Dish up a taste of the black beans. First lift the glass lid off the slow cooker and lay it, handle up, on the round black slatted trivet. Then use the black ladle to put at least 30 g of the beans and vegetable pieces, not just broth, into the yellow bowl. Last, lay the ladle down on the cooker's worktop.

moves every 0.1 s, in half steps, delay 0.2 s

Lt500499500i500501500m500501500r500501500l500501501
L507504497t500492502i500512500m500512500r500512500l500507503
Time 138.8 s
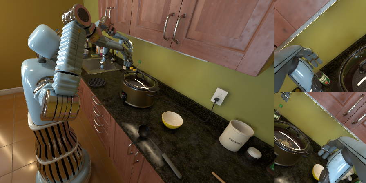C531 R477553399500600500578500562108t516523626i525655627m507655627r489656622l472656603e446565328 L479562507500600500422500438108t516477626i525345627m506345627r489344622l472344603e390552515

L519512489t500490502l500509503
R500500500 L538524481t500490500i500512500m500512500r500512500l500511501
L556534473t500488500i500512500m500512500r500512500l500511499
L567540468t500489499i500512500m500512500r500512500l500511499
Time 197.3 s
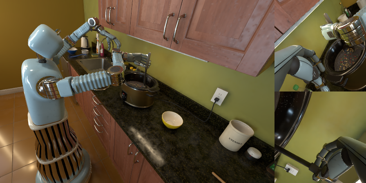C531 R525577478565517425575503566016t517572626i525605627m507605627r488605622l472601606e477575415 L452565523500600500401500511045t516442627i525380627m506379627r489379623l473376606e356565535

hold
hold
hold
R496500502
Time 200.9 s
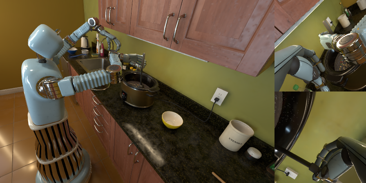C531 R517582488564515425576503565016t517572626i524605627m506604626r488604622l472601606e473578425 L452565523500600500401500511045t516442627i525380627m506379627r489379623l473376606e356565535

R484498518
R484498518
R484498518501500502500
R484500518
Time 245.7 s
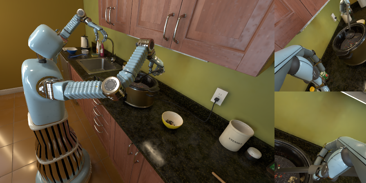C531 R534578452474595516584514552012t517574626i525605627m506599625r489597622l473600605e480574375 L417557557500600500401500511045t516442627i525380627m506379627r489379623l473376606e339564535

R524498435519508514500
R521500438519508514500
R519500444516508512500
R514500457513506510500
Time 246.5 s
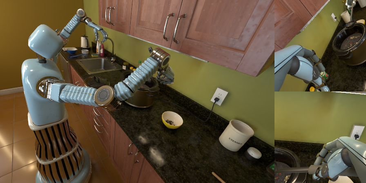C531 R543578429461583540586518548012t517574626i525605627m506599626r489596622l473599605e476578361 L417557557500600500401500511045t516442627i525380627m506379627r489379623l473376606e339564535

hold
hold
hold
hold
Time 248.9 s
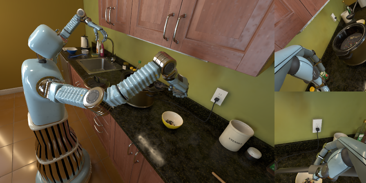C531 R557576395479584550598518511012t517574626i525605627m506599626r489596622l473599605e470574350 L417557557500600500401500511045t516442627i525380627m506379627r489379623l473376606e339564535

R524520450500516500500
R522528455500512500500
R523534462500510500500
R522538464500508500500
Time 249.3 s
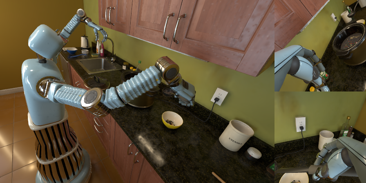C531 R563580383487585551598518496012t517574626i525605627m506599626r489596622l473599605e469575348 L417557557500600500401500511045t516442627i525380627m506379627r489379623l473376606e339564535

R519544470502506499500
R518548472501504497500i498485496m500499500r500501500l501500500
R517550473e497514488
R517552475e499512494
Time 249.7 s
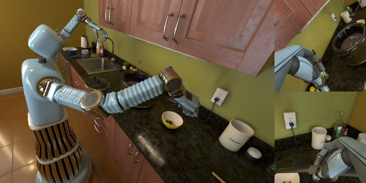C531 R569589375490585552598518490012t517574626i525605627m506599626r489596622l473599605e469577346 L417557558500600500401500511045t516442627i525380627m506379627r489379623l473376606e339564535

R517554475
R516554478
R516552478
R515546478
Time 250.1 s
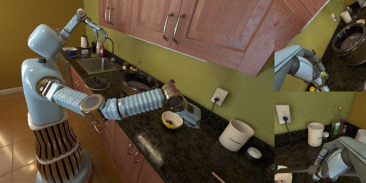C531 R573601369491585552598517489012t517574626i525605627m506598626r489597622l474599605e469581345 L417557557500600500401500511045t516442627i525380627m506379627r489379623l473376606e339563535

R511536484r500499500l499501500
R506524489
R502510495
hold
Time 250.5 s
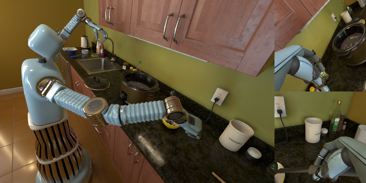C531 R576612365491585552598517489012t517574626i525605627m506598626r489597622l474600605e470585346 L417557557500600500401500511045t516442627i525380627m506379627r489379623l473376606e339563535

R500498500
hold
hold
hold
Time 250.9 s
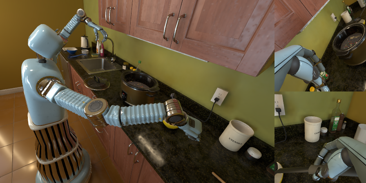C531 R577613364491585551598517489012t517574626i525605627m506598626r489596622l473600605e470586347 L417557557500600500401500511045t516442627i525380627m506379627r489379623l473376606e339563535

hold
hold
hold
hold
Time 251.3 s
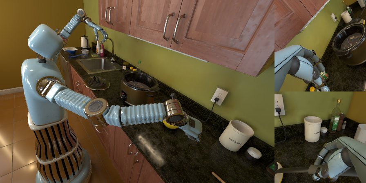C531 R577613364491585551598517489012t517574626i525605627m506598626r489596622l473600605e471586347 L417557557500600500401500511045t516442627i525380627m506379627r489379623l473376606e339563535

hold
R502490505495496498500m500499499r500501500
R507480510489492494500
R511470519483488490500
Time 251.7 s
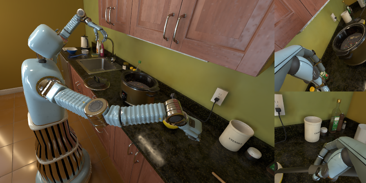C531 R577613364491585551598517489012t517574626i525605627m506598626r489596622l473600605e471586347 L417557557500600500401500511045t516442627i525380627m506379627r489379623l473376606e339563535

R514464527475486487500
R512460532472484486500
R511460535472484486500
R509462535472484486500
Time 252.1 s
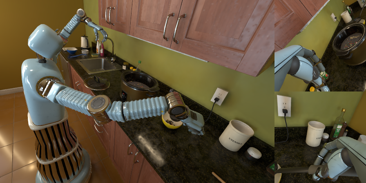C531 R579608367493592538599509496012t517574626i525605627m506598626r489597622l473600605e473584351 L417557557500600500401500511045t516442627i525380627m506379627r489379623l473376606e339563535

R506466539472482486500
R503468542472482486500
R501470543474484485500
R500472544474484485500
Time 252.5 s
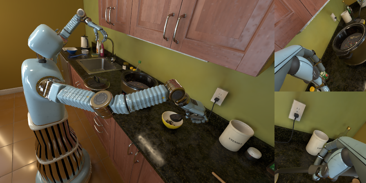C531 R582600374500599515600499508012t517574626i525605627m506598626r489597622l473600605e474581355 L417557557500600500401500511045t516442627i525380627m506379627r489379623l473376606e339563535

R496474545472484486500
R490478548474484485500
R485480546475484483500
R477484543474484481500
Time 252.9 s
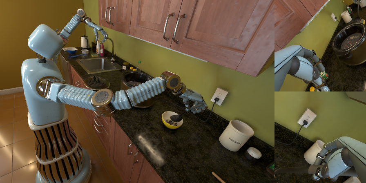C531 R582594383510599493597491521012t517574626i525605627m506598626r489597622l473600605e475580356 L417557557500600500401500511045t516442627i525380627m506379627r489379623l473376606e339563535

R469488544476484480500e482494469
R464492542479486477500e477490462
R460494539479486477500e475492463
R458498538479486477500e477490468
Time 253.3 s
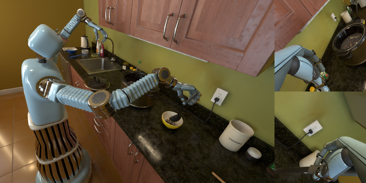C531 R578591393527593476592483535011t517574626i525605627m506598626r489597622l473600605e472579351 L417557557500600500401500511045t516442627i525380627m506379627r489379623l473376606e339563535

R458502538479486477500
R458504538479486477500
R457508536479486477500
R455512533479486477500
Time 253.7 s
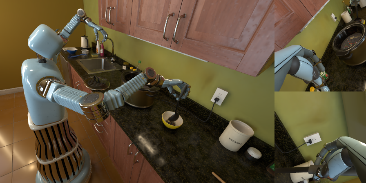C531 R570590401547581464583473548011t516574626i525605627m506598626r489597622l473600605e467577344 L417557557500600500401500511045t516442627i525380627m506379627r489379623l473376606e339563535

R456514530479486477500
R457516527481486476500
R458518523482486473500
R457520517484488472500m500497498r500499500l500500501
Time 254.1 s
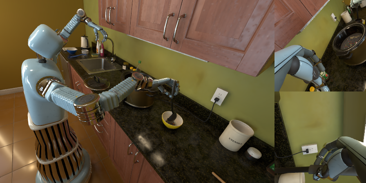C531 R561592408565563458571467562011t516574626i525605627m506599626r489597622l473600605e464576340 L417557557500600500401500511045t516442627i525380627m506379627r489379623l473376606e339563535

R457520512485488471500
R458524510485486470500
R463526505486486469500
R466528502486486469500
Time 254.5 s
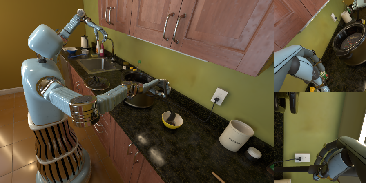C531 R552595413581542459557462573011t516574626i525605627m506599626r489596622l473601606e461576337 L417557557500600500401500511045t516442627i525380627m506379627r489379623l473376606e339563535

R468530501486488469500
R471530498486488469500
R474534496486488469500
R478534494486488469500
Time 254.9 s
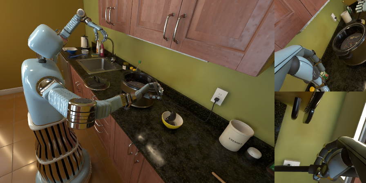C531 R545600414592517466538458582011t516574626i525605627m506599626r489596622l473601606e459577334 L417557557500600500401500511045t516442627i525380627m506379627r489379623l473376606e339563535

R482534493487488471500
R488526492490492478500
R493516494494496485500
R497508497497498493500
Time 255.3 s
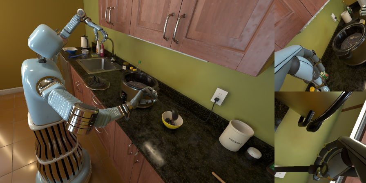C531 R539607414597492475520460590011t516574626i525605627m506598626r489596622l473600606e460583334 L417557557500600500401500511045t516442627i525380627m506379627r489379623l473376606e339563535

hold
R500498500
hold
R500498500499500498500
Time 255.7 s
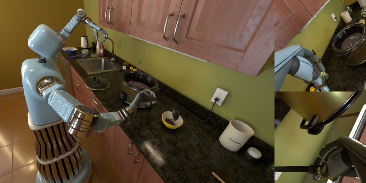C531 R538609413596485478515462591011t516574626i525605627m506598626r489596622l473600606e460585333 L417557557500600500401500511045t516442627i525380627m506379627r489379623l473376606e339563535

hold
hold
hold
hold
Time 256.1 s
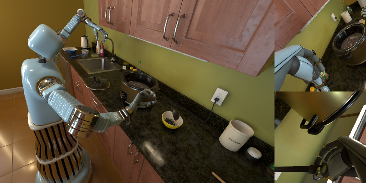C531 R538609413596484478515462591011t516574626i525605627m506598626r489596622l473600606e460585333 L417557557500600500401500511045t516442627i525380627m506379627r489379623l473376606e339564535

hold
hold
hold
hold
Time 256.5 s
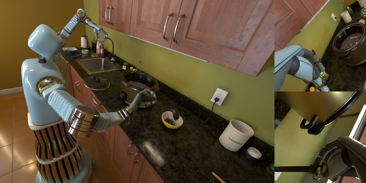C531 R538609413596484478515462591011t516574626i525605627m506598626r489596622l473600606e460585333 L417557557500600500401500511045t516442627i525380627m506379627r489379623l473376606e339564535

hold
hold
hold
hold
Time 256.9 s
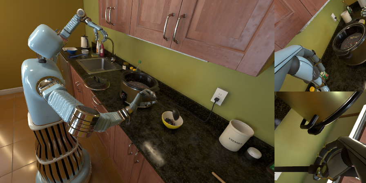C531 R538609413596484478515462591011t516574626i525605627m506598626r489596622l473600606e460585333 L417557557500600500401500511045t516442627i525380627m506379627r489379623l473376606e339563535

hold
hold
hold
hold
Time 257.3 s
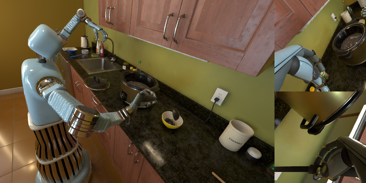C531 R538609413596484478515462591011t516574626i525605627m506598626r489596622l473600606e460585333 L417557557500600500401500511045t516442627i525380627m506379627r489379623l473376606e339563535

hold
hold
hold
hold
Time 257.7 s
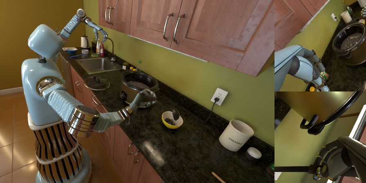C531 R538609413596484478515462591011t516574626i525605627m506598626r489596622l473600606e460585333 L417557557500600500401500511045t516442627i525380627m506379627r489379623l473376606e339564535

hold
hold
hold
hold
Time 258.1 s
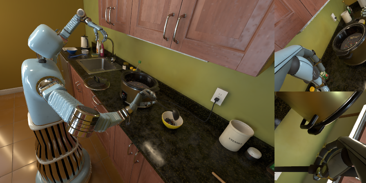C531 R538609413596484478515462591011t516574626i525605627m506598626r489596622l473600606e460585333 L417557557500600500401500511045t516442627i525380627m506379627r489379623l473376606e339563535

hold
hold
hold
Rm500497497r500501500
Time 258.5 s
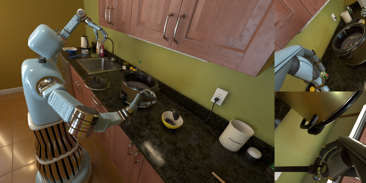C531 R538609413596484478515462591011t516574626i525605627m506598626r489596622l473600606e460585333 L417557557500600500401500511045t516442627i525380627m506379627r489379623l473376606e339564535

hold
hold
hold
hold
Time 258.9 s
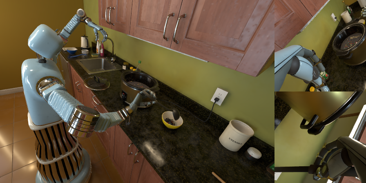C531 R538609413596484478515462591011t516574626i525605627m506598625r489596622l473600606e460585333 L417557557500600500401500511045t516442627i525380627m506379627r489379623l473376606e339563535

R504486505503504507500
R508472509508510514500
R512460512513514520500
R517454514516516526500
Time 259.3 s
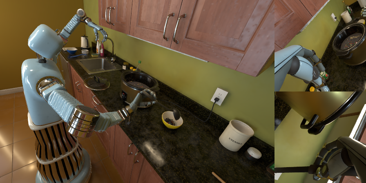C531 R539608414596487476517461591011t516574626i525605627m506598625r489597622l473600606e460585334 L417557557500600500401500511045t516442627i525380627m506379627r489379623l473376606e339564535

R521452513516518528500
R524454509516518528500
R527454508516518528500
R531454506516518528500
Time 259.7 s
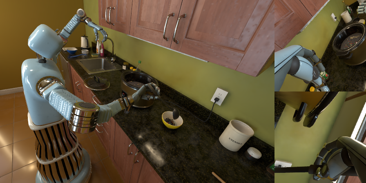C531 R543600416593508464536457583011t516574626i525605627m506598625r489597622l473600606e461581335 L417557557500600500401500511045t516442627i525380627m506379627r489379623l473376606e339563535

R534456503516518528500e519496524
R537458499518518527500
R538460497518518527500
R539464494516518528500
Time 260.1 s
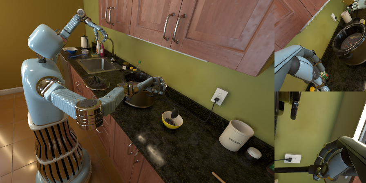C531 R549591417582533454557458571011t516574626i525605627m506598625r489597622l473600606e465581340 L417557557500600500401500511045t516442627i525380627m506379627r489379623l473376606e339564535

R542466492516518528500
R544468490518518527500
R544472485518518527500
R545474483516518526500
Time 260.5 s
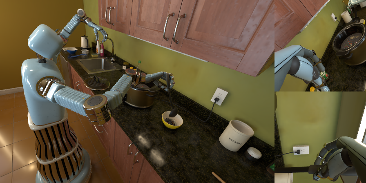C531 R558584415565556449575464556011t516574626i525605627m506598625r489597622l473600606e470582348 L417557557500600500401500511045t516442627i525380627m506379627r489379623l473376606e339564535

R543478479518518525500t504512495r500499500
R543482474519520524500
R538486468522520521500
R533490461525520517500
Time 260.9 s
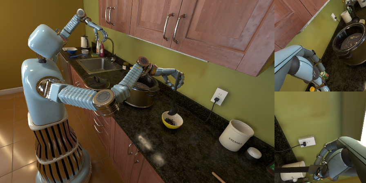C531 R566580412544575451588476541011t516574626i525605627m506598625r489597622l473600606e476581359 L417557558500600500401500511045t516442627i525380627m506379627r489379623l473376606e339564535

R526494454528520514500
R519498453529518511500
R513502451530520509500
R507506451531520506500
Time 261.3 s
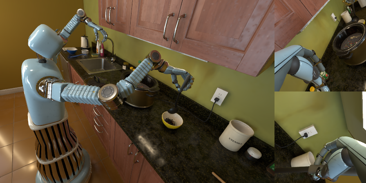C531 R573579405524589462596484523011t517574626i525605627m506598625r489596622l473600606e479579367 L417557558500600500401500511045t516442627i525380627m506379627r489379623l473376606e339564535

R503510451531520506500
R501512452531520506500e491496474
R498514455531518506500
R496518456533518505500
